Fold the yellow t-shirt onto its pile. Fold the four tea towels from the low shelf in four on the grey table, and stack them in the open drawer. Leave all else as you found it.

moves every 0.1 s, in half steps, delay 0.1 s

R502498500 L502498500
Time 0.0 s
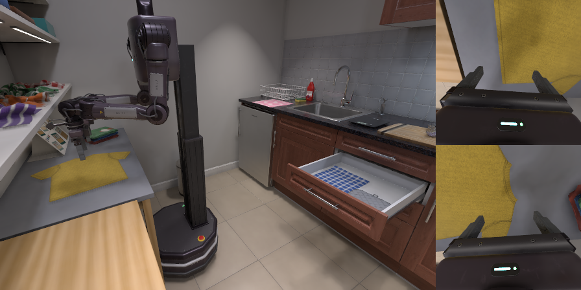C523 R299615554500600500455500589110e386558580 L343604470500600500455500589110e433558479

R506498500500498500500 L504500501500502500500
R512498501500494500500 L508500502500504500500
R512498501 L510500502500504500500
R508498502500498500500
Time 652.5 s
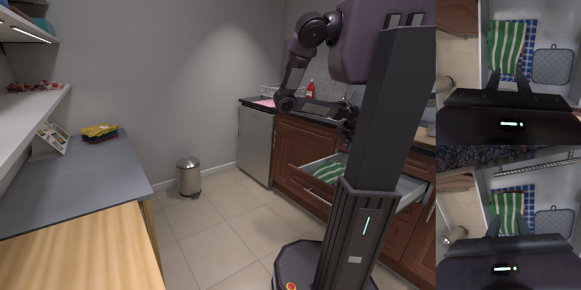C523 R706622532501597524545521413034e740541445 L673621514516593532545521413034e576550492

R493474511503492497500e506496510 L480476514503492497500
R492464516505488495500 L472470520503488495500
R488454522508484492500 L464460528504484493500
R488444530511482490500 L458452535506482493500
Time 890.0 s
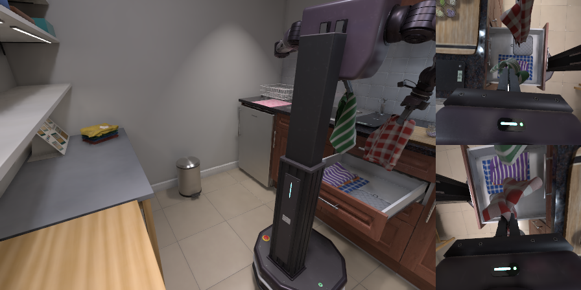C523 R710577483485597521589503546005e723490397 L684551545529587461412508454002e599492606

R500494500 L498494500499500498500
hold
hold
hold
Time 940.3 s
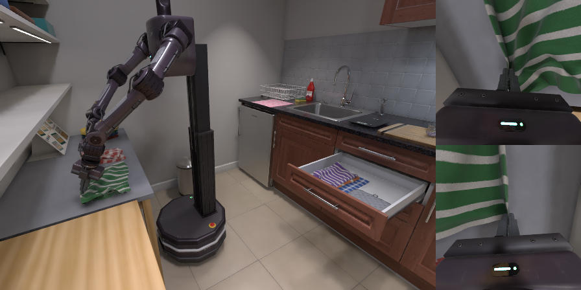C523 R320636498472590466419459458003e349527583 L346636446456590497590544506002e435525452

R488512499496500509500 L484510498498496510500
R488510499496500507500 L484512498498494510500
R489512501496500507500 L486512499500494506500
R490514499497500505500 L486512499500492506500
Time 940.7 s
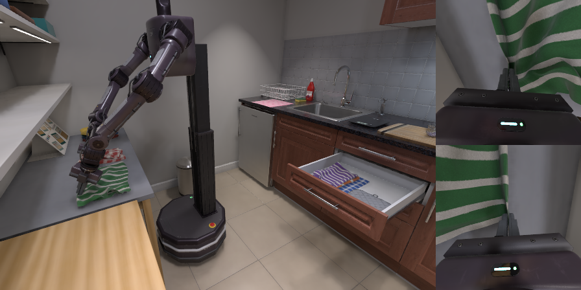C523 R317639498467587464422453459003e351529581 L342639445451587494586550508002e433528456

R490512499497500505500 L488512499500492506500
R491508502497500505500 L494510500501494504500
R496504501497500503510 L498508501501496502510
R494500499 L495500503
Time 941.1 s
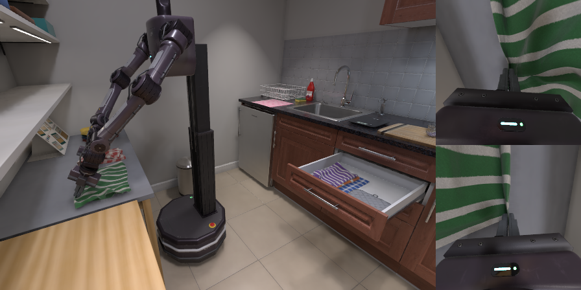C523 R315642497463585461424449460003e355531579 L339642444447585492584553513002e430530460

R492494498500500500521 L492494500500498500522
R492490498 L490490499
R490490498500500500524 L489488501500500500529
R490490498 L489488501
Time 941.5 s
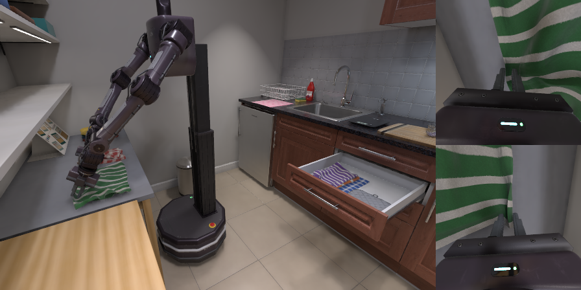C523 R313642496463585461424449460024e355531577 L338642443447584492583554515022e429531461

R496492501 L491490502
R496492501
R500492502 L501492502
R507476504 L507474504
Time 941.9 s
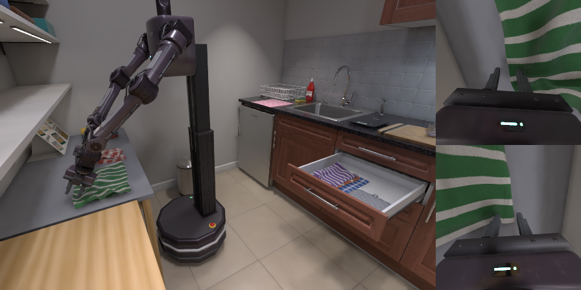C523 R311641495463585461424449460036e355530576 L335641443447585492583553515036e427530461

R512456509e461476531 L511456505
R514448510 L513446507
R512450509 L514450510
R509470506 L509470506
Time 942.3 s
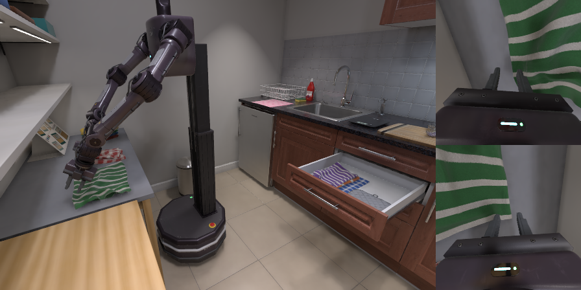C523 R313633496463584461424449461036e348526583 L337633444447584492583554515036e434526454

R503490503 L503490503
L501498502
hold
R501498502
